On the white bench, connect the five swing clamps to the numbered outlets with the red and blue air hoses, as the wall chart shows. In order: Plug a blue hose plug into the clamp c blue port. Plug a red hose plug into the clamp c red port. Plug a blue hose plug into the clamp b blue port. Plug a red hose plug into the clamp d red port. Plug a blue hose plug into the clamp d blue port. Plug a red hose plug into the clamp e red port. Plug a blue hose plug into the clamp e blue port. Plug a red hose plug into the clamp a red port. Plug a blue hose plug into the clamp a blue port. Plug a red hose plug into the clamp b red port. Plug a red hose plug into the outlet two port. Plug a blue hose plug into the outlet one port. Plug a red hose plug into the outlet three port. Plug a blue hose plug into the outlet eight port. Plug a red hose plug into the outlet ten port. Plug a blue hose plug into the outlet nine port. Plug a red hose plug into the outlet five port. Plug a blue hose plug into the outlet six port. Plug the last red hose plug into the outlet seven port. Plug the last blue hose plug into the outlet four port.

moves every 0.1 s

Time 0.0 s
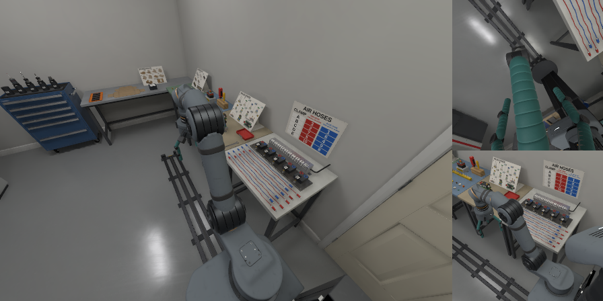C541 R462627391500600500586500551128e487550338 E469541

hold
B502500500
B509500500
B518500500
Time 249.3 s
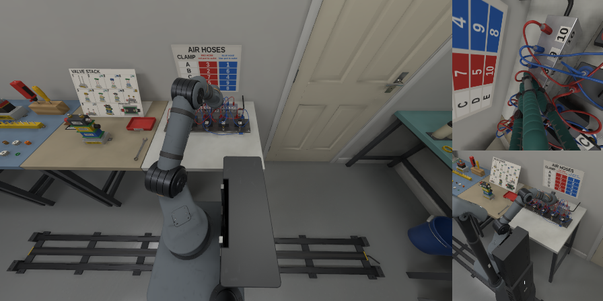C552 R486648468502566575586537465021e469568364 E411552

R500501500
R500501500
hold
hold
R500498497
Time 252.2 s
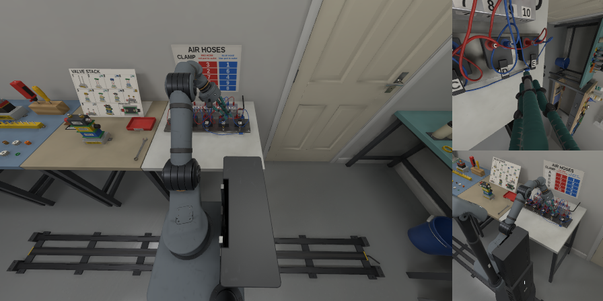C552 R504642426557582499561459568022e462567370 E411552

R507525486483485485500
R507526486488489490500
R507524487493494494500
R506520490
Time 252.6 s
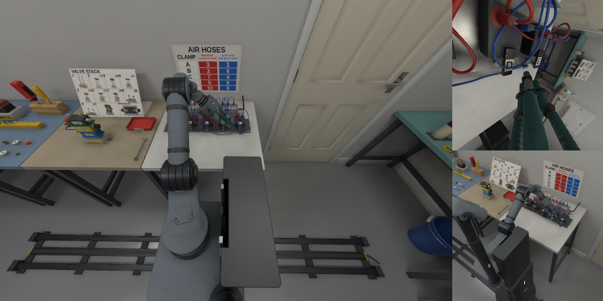C552 R508653420570571495542464583021e458571373 E411552

R503512495
hold
R499501499
hold
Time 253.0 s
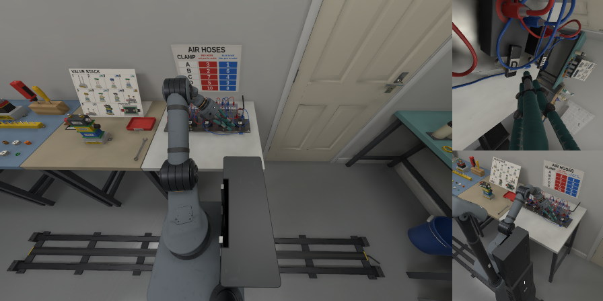C552 R508656419571571495542464584021e458572373 E411552

hold
R506502499500496500500
R514505498500491500500
R518507496500488501500
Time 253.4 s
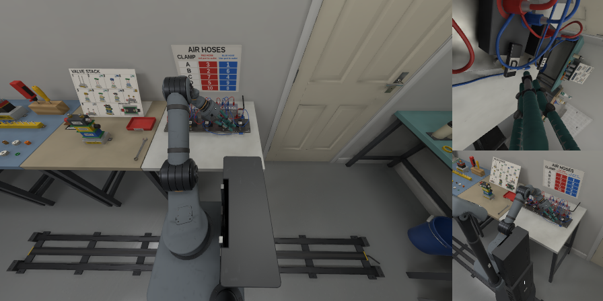C552 R511657419571570500536464586021e460570371 E411552

R517508496500487501500
R517508496500487500500
R517508497499488500500
R517510498499491501500
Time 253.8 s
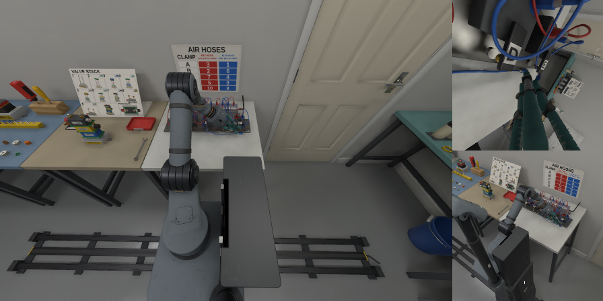C552 R519660417570571513519465592022e465564368 E411552

R517513501
R512512503
R506509502
R501505499
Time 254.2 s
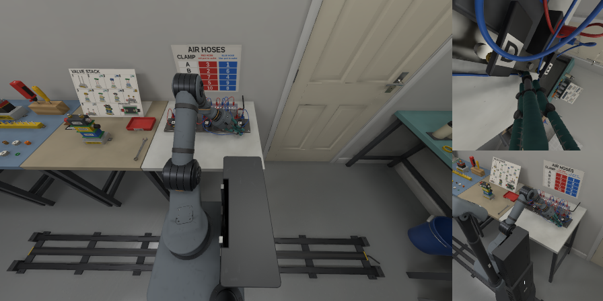C552 R524665418568571515516465592021e469566369 E411552

R501503497
R501504495
R501504491
R501504488
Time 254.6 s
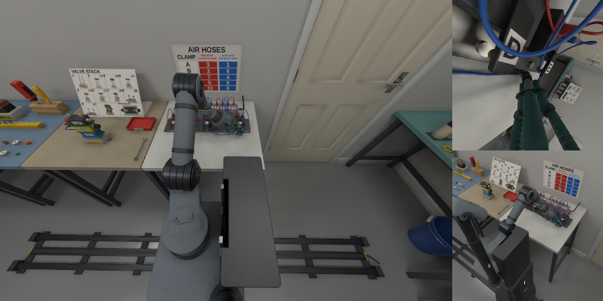C552 R524665416568571516516464592021e469566369 E411552

R502503488
R502504489
R502504490
R502498494
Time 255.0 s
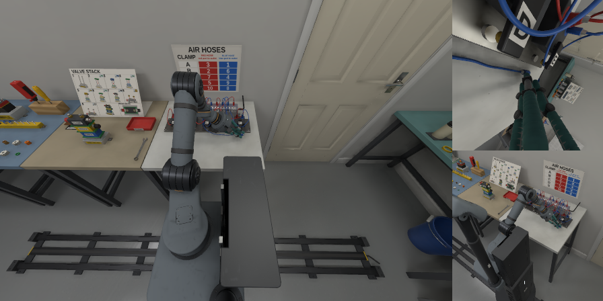C552 R524665413568571516515464592021e469564368 E411552

R502491497
R495484500e495494489
R486479500500502500500
R476484502500503499500
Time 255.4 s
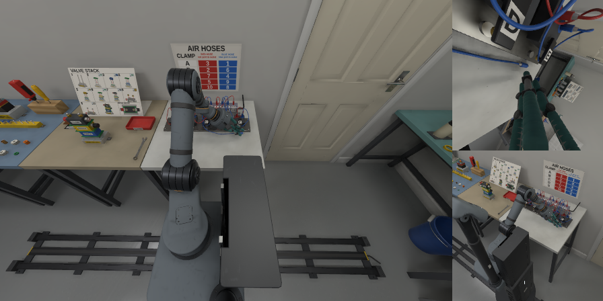C552 R521658412568571515517465592022e467559363 E411552

R470494506500504499500
R472504507500504500500
R479507505500504500500
R489505503
